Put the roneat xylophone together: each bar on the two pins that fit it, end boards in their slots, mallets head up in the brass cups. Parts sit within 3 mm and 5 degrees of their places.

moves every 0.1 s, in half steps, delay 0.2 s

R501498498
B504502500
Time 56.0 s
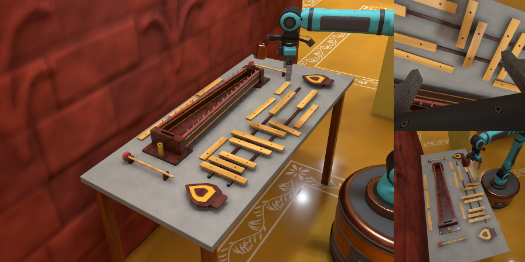C534 R583691631500600500490500400110

B515508500
B530516500
B543522500
B550525501
B550526501
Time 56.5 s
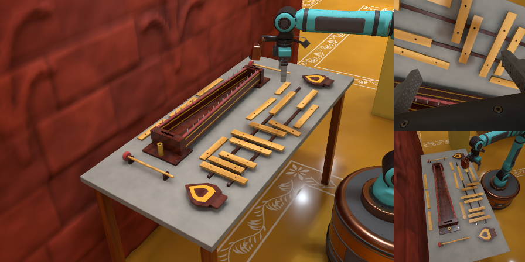C534 R575691628500600500490500400110

B544523500
B533517500
B518509500
R506496502
hold
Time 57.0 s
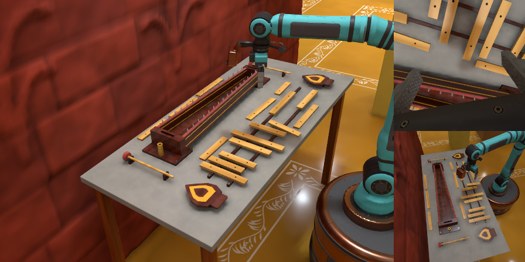C534 R552692619500600500490500400110

hold
hold
hold
hold
R476506503500494500483
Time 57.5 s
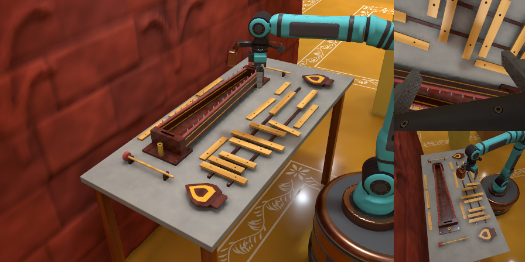C534 R552691619500600500490500400110

R447514510500486500465
R409528517500476500500
R388534520500470500482
R377538521500468500500
R374540521500468500483
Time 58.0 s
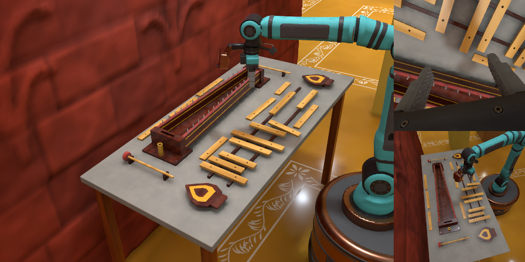C534 R542694621500600500500500400065

R373540522500468500500
R373540522500466503500
R371540521500466503500
R371540521500466503500
R371540521500468500500
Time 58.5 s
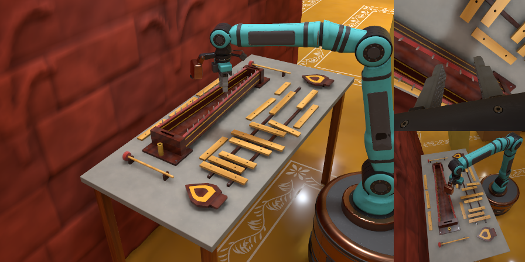C534 R513704626501600500525500403040

R373540522500468500500
R373540522500468500500
R373540522500466503500
R373542522500466503500
R374546521502468501500
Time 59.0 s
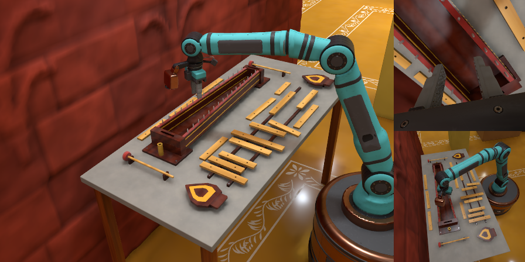C534 R484713631501600500548500412040

R377550521500468500500
R378556519500468500500
R382562520499470502500
R387570518502472501500
R396582516502474501500
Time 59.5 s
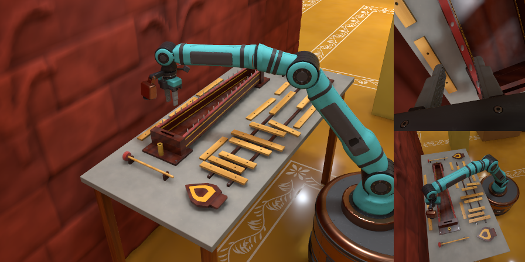C534 R456724636501600500569500427040

R409594514502476501500
R436594511500482500500
R462584507
R486552501
R496522499500498503500
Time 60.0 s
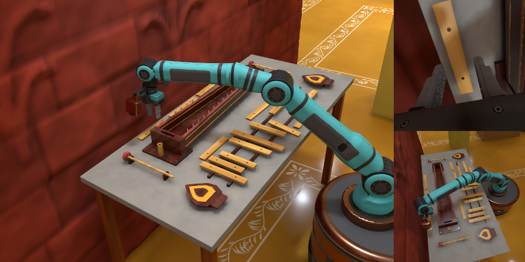C534 R436744639501600500581500441040

hold
R501498498
hold
hold
hold
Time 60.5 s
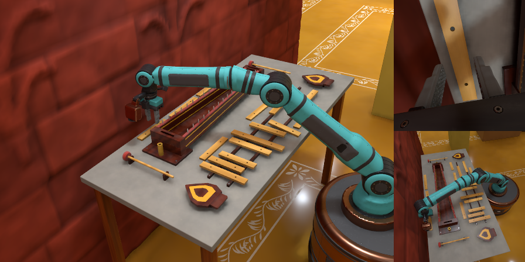C534 R434749640500600500581500442040

R503494497
R504494495
hold
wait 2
R497520495500502500500
R492544491
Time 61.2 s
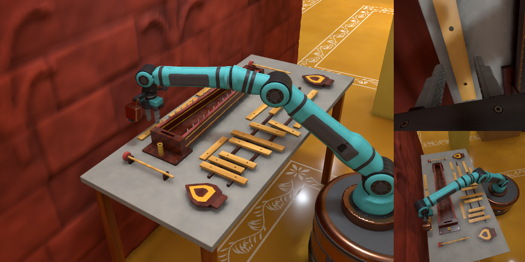C534 R435749639500600500581500442040

R491560489
R495554493
R501534496500500500500
hold
hold
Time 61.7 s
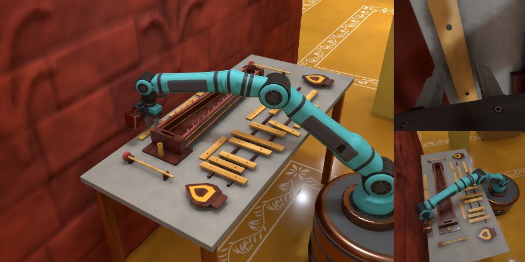C534 R433758638500600500581500441040

hold
R501496498500500500460
hold
hold
hold
R503480500
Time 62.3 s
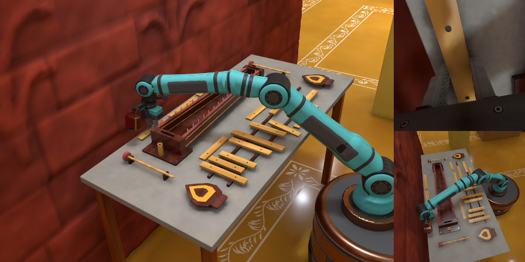C534 R433759638500600500581500441029

R504448501
R512412505500504500500
R521384510500510500500
R540378518500520500500
R557384528500530500500
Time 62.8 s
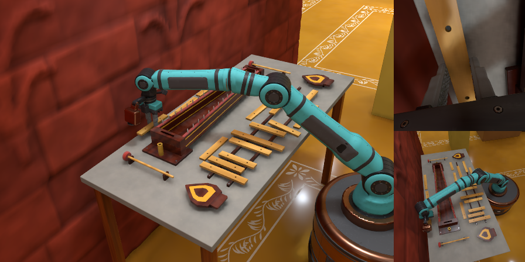C534 R434750638500600500580500440029

R575402538500538500500
R583428545500544500500
R589450547501546498500
R589468547501546498500
R590478546501546498500
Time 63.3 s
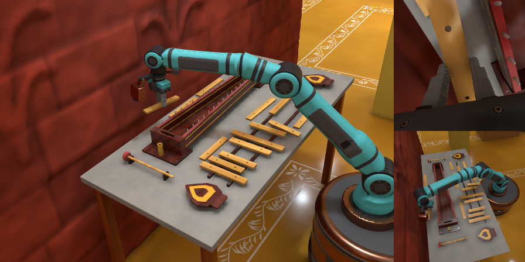C534 R448729646500600499562500422029

R589488547502546501500
R590494546502546501500
R589496547502546501500
R588498544500546500500
R589500547500546500500
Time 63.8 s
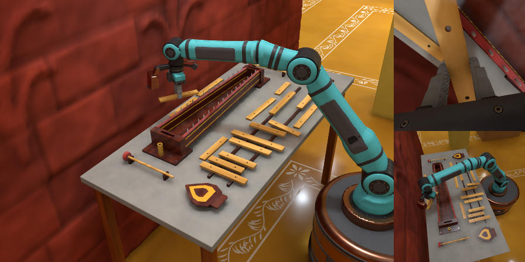C534 R467726657500600500531500405029

R589500547500546500500
R589500547501546498500
R588500544501546498500
R590500546501546498500
R590500546500546500500
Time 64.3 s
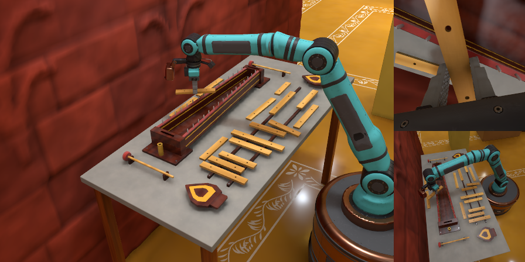C534 R486727668500600500496500400029

R589502547500546500500
R587502546500546500500
R589504547501546498500
R584506543503542500500
R574510537501536498500
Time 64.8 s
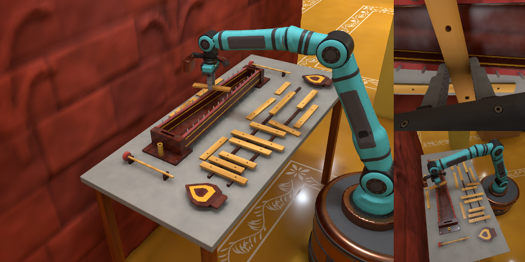C534 R505728678500600499461499408029

R552508526501526498500
R528504513500514500500
hold
hold
hold
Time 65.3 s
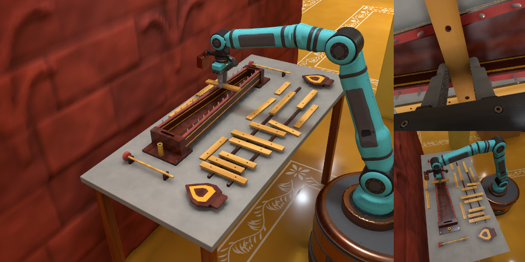C534 R518730685500600500442500419029

hold
R500506497
R498514499
R498522499
R500524500500502500500
R501526498
R501524498
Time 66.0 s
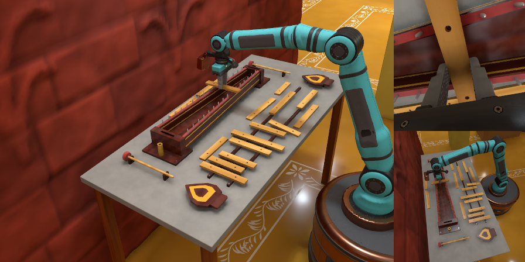C534 R517733685500600500442500419029

R503516497
hold
hold
R501498498
hold
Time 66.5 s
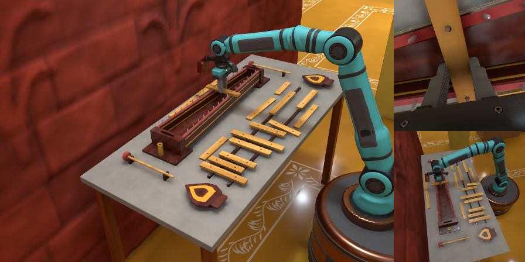C534 R517738685500600500441500419029

hold
hold
R501498498500500500510
R501498498500500500505
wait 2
R503482497
R504456493
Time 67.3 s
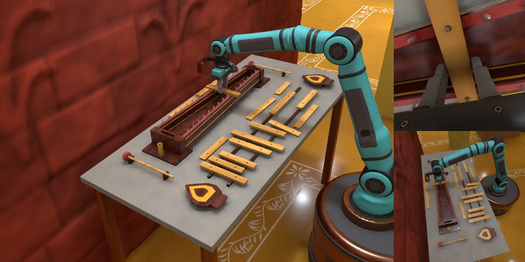C534 R517738685500600500441500419034

R512438474
R525438443
R540456413
R549476394
R551496386500500500503
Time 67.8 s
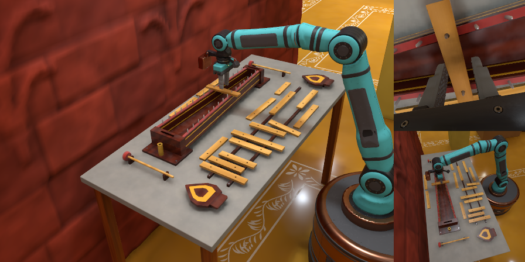C534 R520729680500600500441500419034

R552510384
R551518383
R552522384
R552524384500498500503
R551528386
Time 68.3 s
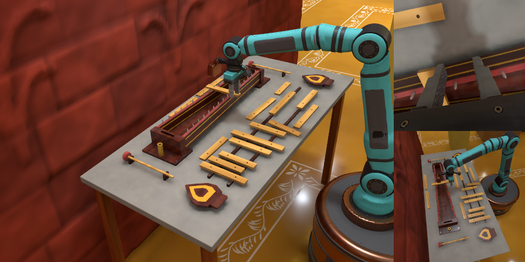C534 R531730655500600500441500419037

R551528386
R551530386
R552530387
R552530387
R552532387
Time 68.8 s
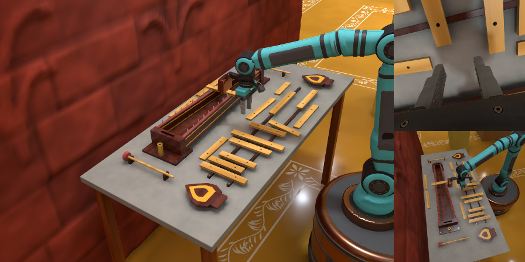C534 R542736630500600501442501419040

R550532387
R547528396
R540524410
R529516438
R516508466
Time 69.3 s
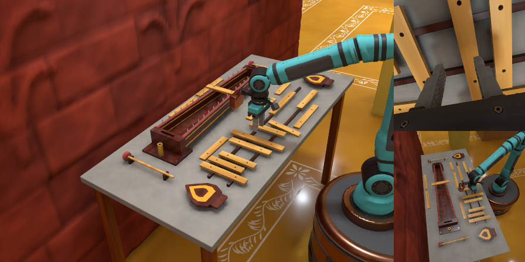C534 R553744606500600501442501419040

hold
hold
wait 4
R500500500
hold
hold
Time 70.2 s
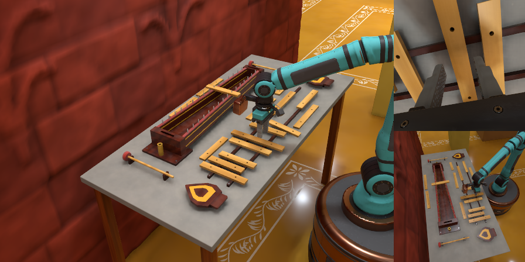C534 R555746600500600500442500419040

hold
hold
R492510509
R482524518
R475540523
R476542519
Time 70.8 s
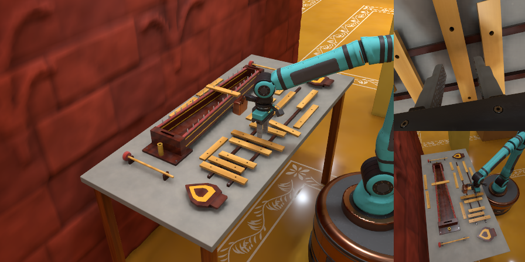C534 R555746600500600500442500419040

R487540512
R493534508
R500522503
hold
hold
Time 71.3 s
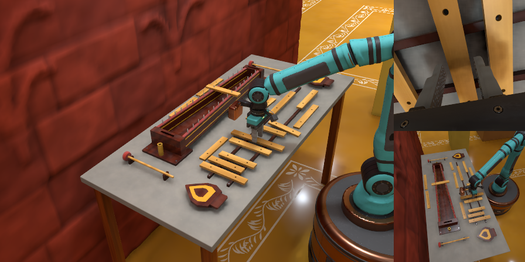C534 R550755604500600500442500419040

hold
R501498498500500500460
hold
hold
hold
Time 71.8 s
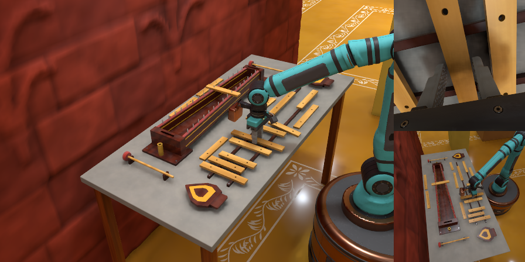C534 R550757604500600500442500419029

R500482500
R497452500
R486420501
R467398501
R442398503
R418408503
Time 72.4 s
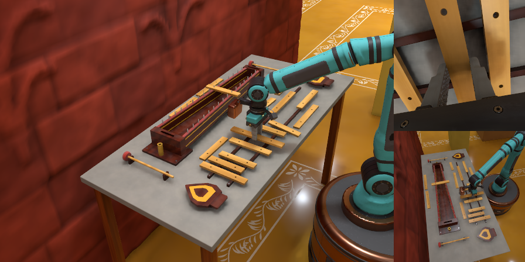C534 R550750604500600500442500419029

R401428505
R388444504
R381458506
R377470505
R376478507
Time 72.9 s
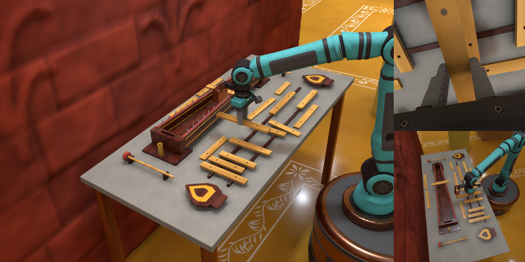C534 R532732605500600500442500419029

R376486507
R376490507
R374494505
R374496505
R374496505
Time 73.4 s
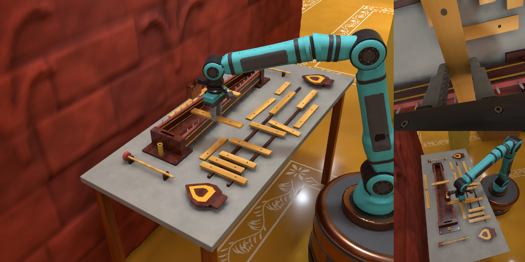C534 R504727606501600500442500419029

R376500507
R376502507
R387510506
R405518506
R436520503
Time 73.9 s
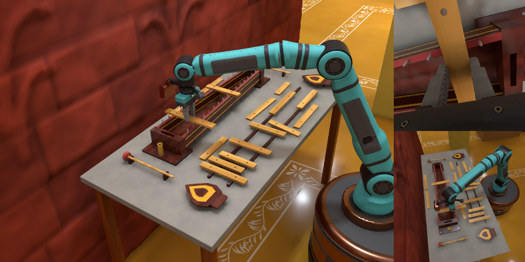C534 R476727608501600500442500419029

R467512501
hold
hold
hold
hold
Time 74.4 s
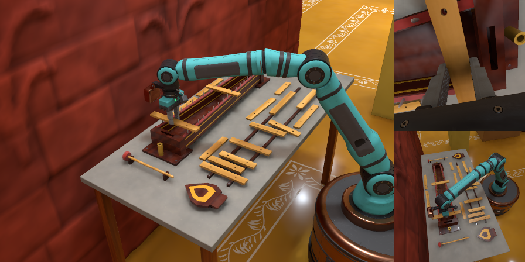C534 R462730608500600500442500419029

R503506500
R504514501
R504522501
R502524501
R500524500
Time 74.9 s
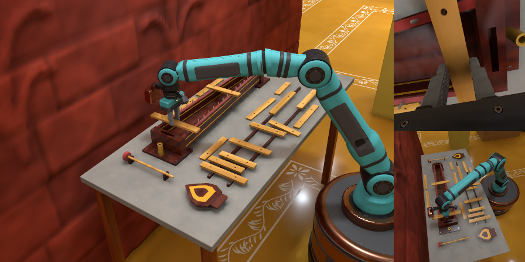C534 R462732609500600500442500419029

R503524500
R503516500
hold
hold
R501500498500500500510
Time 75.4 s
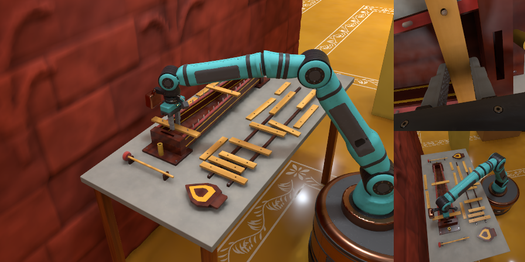C534 R462737609500600500442500419029

R501500498500500500504
R501494498
R504472498502496501500
R510450498502492501500
R521444494500480500500
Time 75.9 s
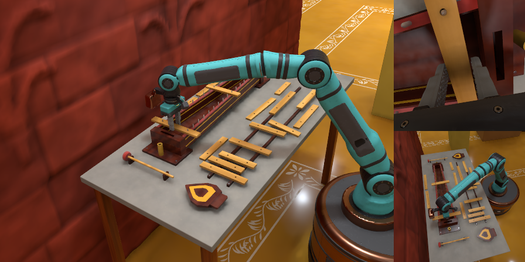C534 R462738609500600500442500419033

R531454492500470500500
R538470490500460500503
R542478488500456500504
R544486488500456500500
R544492488500456500500
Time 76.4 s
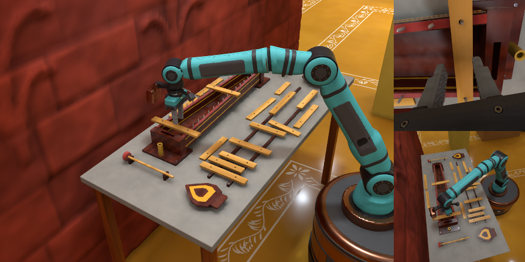C534 R468728607500600500459500409037

R544494488500454500500
R544496488500454500503
R544498488500454500500
R544498488500456500500
R544498488500456500500
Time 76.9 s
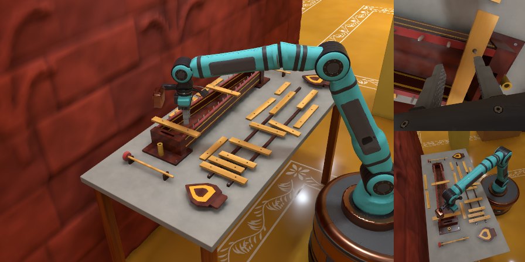C534 R477727605500600500493500400040

R544500488500454500500
R544500488498454499500
R544500488498454499500
R544500488500456500500
R544502488500456500500
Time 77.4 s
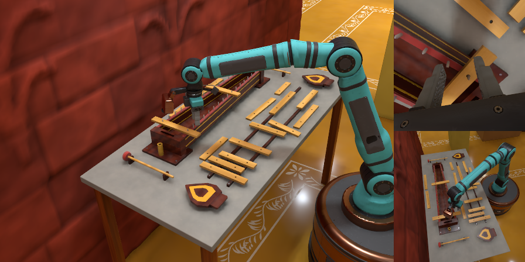C534 R486728602500600500528500404040

R544508488500456500500
R544514488500454500500
R544522488500454500500
R544532488500454500500
R542550488500458500500
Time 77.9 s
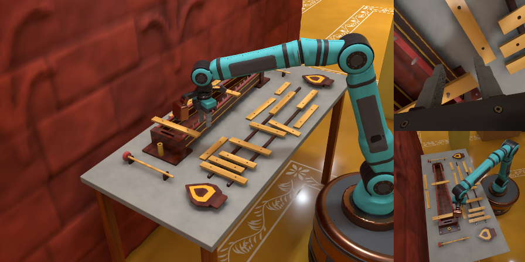C534 R496730600500600500559500419040

R538570490500462500500
R528580492498472499500
R520578496498482499500
R510552498500492500500
R506524500
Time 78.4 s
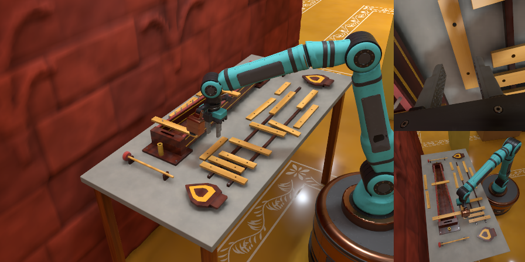C534 R504744598500600500580500440040

hold
hold
hold
R494522492
R489544485
R490560484
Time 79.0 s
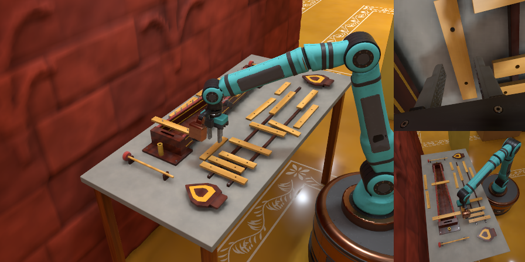C534 R504749598500600500581500441040

R495552490
R500532494
hold
R501500498
hold
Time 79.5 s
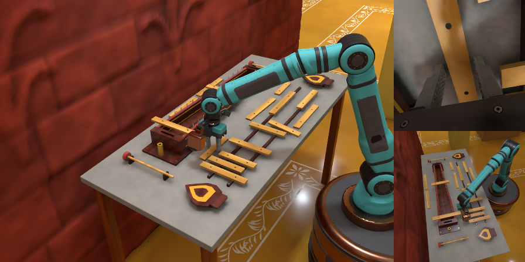C534 R503759595500600500581500441040

R502498501500500500460
hold
hold
hold
R501478498
